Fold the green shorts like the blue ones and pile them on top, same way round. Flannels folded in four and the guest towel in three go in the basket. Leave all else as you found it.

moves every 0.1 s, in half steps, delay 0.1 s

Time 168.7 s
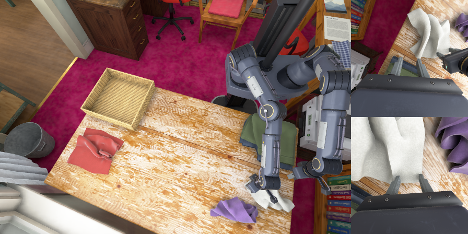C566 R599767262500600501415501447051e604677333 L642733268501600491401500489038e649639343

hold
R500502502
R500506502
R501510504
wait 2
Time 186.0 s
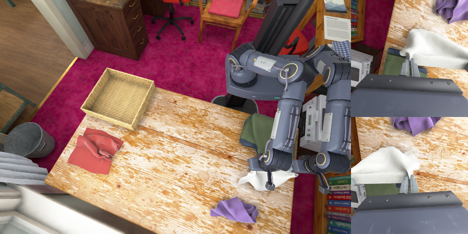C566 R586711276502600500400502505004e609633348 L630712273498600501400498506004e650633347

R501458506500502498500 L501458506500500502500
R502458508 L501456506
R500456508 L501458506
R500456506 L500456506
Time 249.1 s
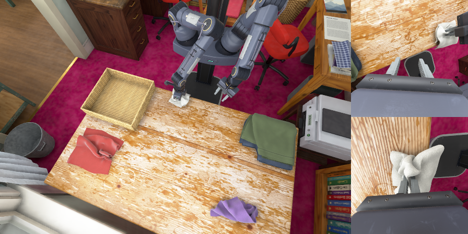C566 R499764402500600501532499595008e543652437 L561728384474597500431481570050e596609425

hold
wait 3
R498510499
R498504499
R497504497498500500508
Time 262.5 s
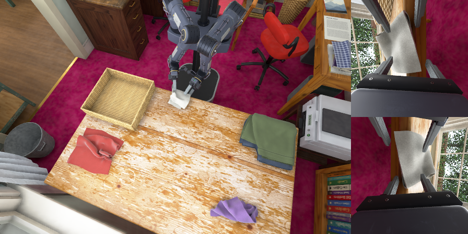C566 R491766420501537407500407463060e518675456 L511770412441537429524593529090e539675433

R500500500500500500491 L501494504500500500479
R500498502 L504494507
R500498502500500500486 L504494507500500500490
L504496509500500500493
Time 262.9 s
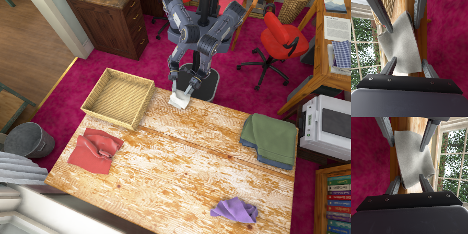C566 R491766420501538407500407462051e518674456 L511769412441538429524593529069e540673433

R499500504500500500495 L505496511500500500493
L505496513500500500495
R499500504500500500495 L505494511500500500486
R501500504 L505494511
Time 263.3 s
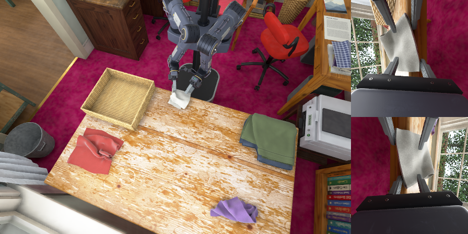C566 R491766420501538407500407462041e518674456 L512768414441538429524593529053e539673433

R501500504500500500495 L504494509498500500484
R501500504 L504494509
R499502504500500500494 L504496507500500500491
R501502504
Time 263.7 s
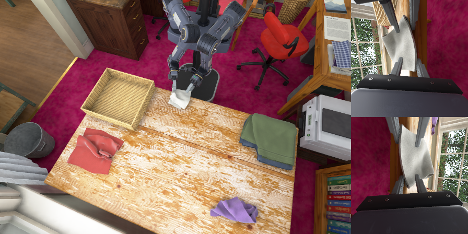C566 R491765421501538407500407462031e518674456 L513766416441537429524593529036e539672433

R501502504500500500494 L500498502500500500492
R501502504
R499504504500500500495 L502500501500500500495
R499504504 L503502503
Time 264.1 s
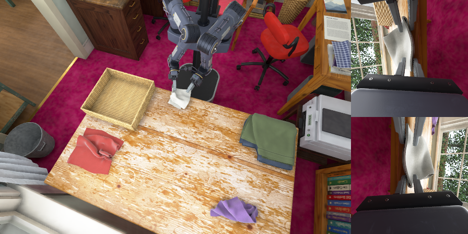C566 R491766421501538407500407462019e518674456 L514766417441538429524593529020e539671433

R501504504498500500493 L503502503500500500485
R501508504498500500493 L501506504
R499510504500500500500 L501508504
hold
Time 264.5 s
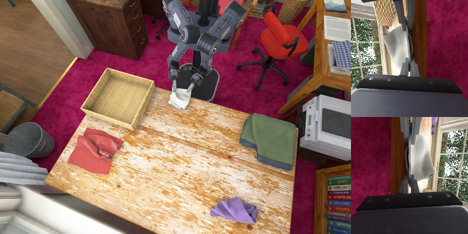C566 R491766422501537407500407463007e518675456 L514766417441538429524593529005e539672433

hold
L500504502
hold
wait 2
R501488504510500498500 L500486498507500496500
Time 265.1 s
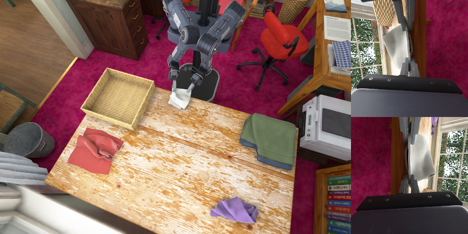C566 R491767422501537407500407463007e518676456 L514767417441537429524593529005e539673433

R501470504517500496500 L499468496513500495500
R501458504519500493500 L499456494517498494500
R501456504517500494500 L499456496517498494500
R499454504519500493500 L499454496517500494500
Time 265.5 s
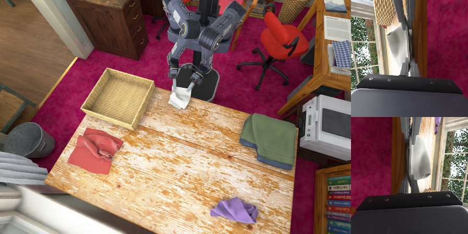C566 R491760422502546411497412453006e517661458 L514760416443546432527589538005e542657434

R501452504519500493500 L499452494519500493500e541402514
R501452504519500493500 L499452494519500493500e546402519
R500450502521500495500 L499450496521500493500e549402529
R498446500521500493500 L500448498520500491500e553402538
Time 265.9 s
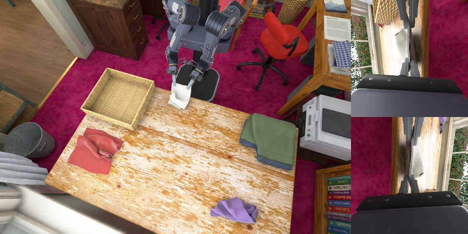C566 R491751423505557418493418443006e515646462 L514751415445556438530583548005e549642437

R498442499521500493500 L500444498522500490500e558404543
R498442499523500492500 L500442498523500492500
R499442496523500492500 L500440498523500492500
R497440497523500492500 L500440500525500492500
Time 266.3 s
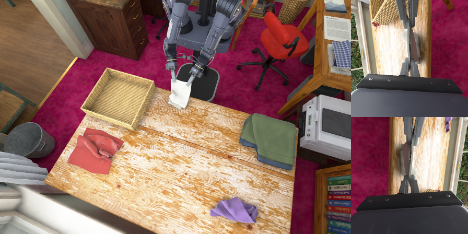C566 R491739422508569428489429431006e507625473 L513739414448568448535572560005e560623445

R498440499523500492500 L500442502524498490500
R499442502521500493500 L499442502520500491500
R499446502519500493500 L499444502519500493500
R500450502517500494500 L501450504517500494500
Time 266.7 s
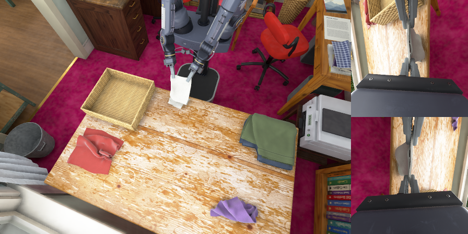C566 R491726422513579440485441420006e489609488 L513726414453578459539560570005e570610456

R498452500514500497500e364502559 L501454504517500494500
R496450501514500497500e387512551 L501454504515500494500
R501448504515500494500e412516545 L503450503515500494500
R503446505517500494500e437512537 L503448503517500494500
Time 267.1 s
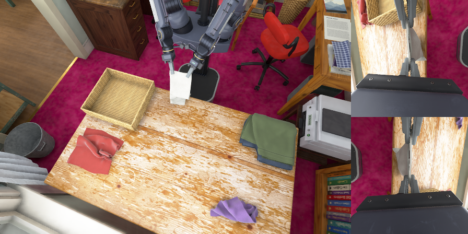C566 R490715421515585449483451414006e463608500 L513715414456584469541550577005e577605463

R504450507517500494500 L503448503517500494500
R503450505517500494500 L503448503517500494500
R505452505517500494500 L503450505517500494500
R505464505513500495500 L503462503513500495500
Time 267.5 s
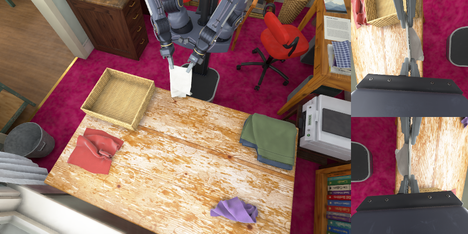C566 R491703422518589459481462409006e453609507 L513703415459589479543538582005e581602468

R503486505 L503484503
hold
hold
hold
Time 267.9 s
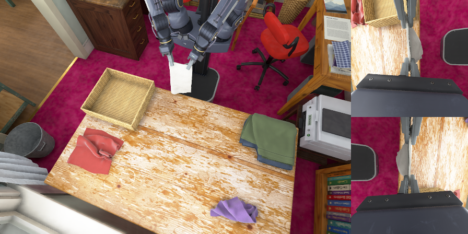C566 R491698422521591464481468407006e453609508 L513698415461591485543533584005e583601469

hold
hold
hold
hold
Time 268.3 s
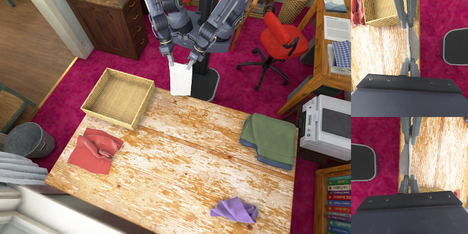C566 R491698422521591464481468407006e453609508 L513698415461591485543533584005e583601469

hold
hold
hold
hold
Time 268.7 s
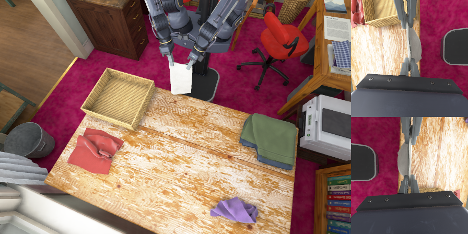C566 R491698422521591464481468407006e453609508 L513698415461591484543533584005e583601469

hold
hold
hold
hold
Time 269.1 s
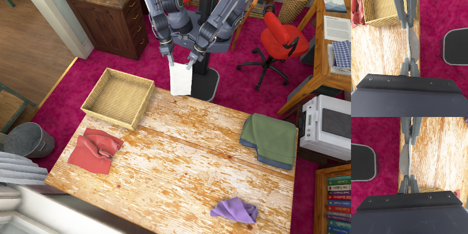C566 R491698422521591464481468407006e453609508 L513698415461591484543533584005e583601469

hold
hold
hold
hold
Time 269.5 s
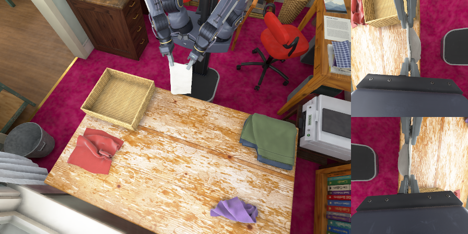C566 R491698422521591464481468407006e453609508 L513698415461591484543533584005e583601469

hold
hold
hold
hold
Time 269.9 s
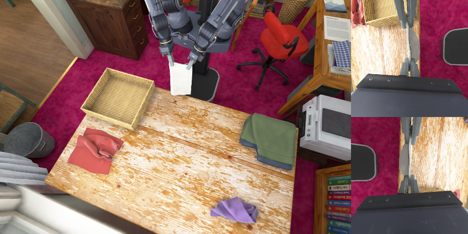C566 R491698422521591464481468407006e453609508 L513698415461591484543533584005e583601469

hold
hold
hold
hold
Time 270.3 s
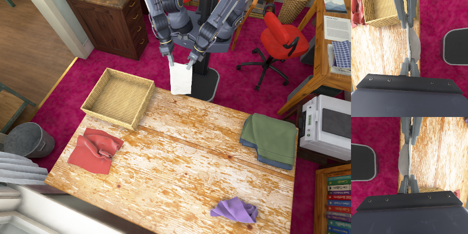C566 R491698422521591464481468407006e453609508 L513698415461591484543533584005e583601469

hold
hold
hold
hold
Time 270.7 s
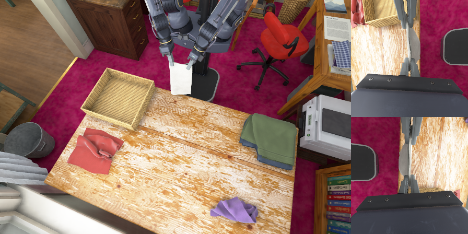C566 R491698422521591464481468407006e453609508 L513698415461591484543533584005e583601469

hold
R507504521502500500500 L509506518502500500500
R516510537504498499500 L515512535
R517514543 L517514541504500499500
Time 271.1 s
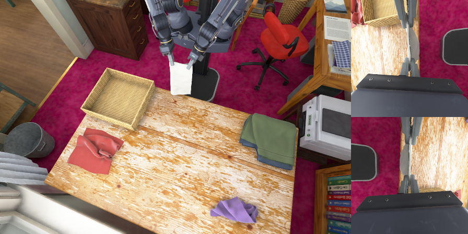C566 R492699425521591465481469407006e453609509 L514699417461591485543532584005e583601470

R513516536504500499500 L515518533
R510520524 L510522522503500497500
R506524515504500499500 L508524515505498497500
R502528508 L504528507
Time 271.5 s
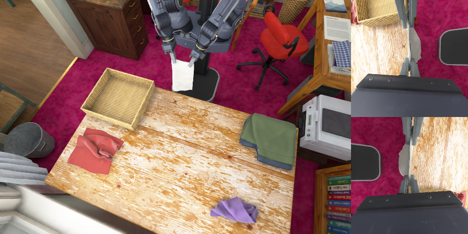C566 R494703431522592467481471406006e453608511 L517702423462592487544530585005e585600471

R500534502503500497500 L503534503504500499500e482508486
R500538500 L502540500
R500536500504500499500 L500538498504500499500
R500532498 L501532498
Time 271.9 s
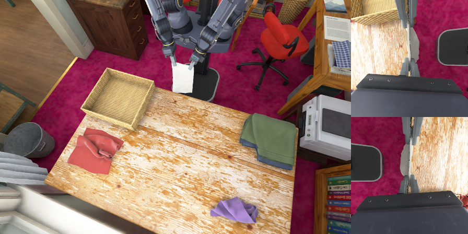C566 R494710431523592469480473406006e452610507 L517710423463592489543528586005e581602468

R497524495504500499500 L499524494504500499500
R495518487504500499500 L497518486505500497500
R492514477504500499500 L492514477
R488512468504500499500 L490512468503500497500
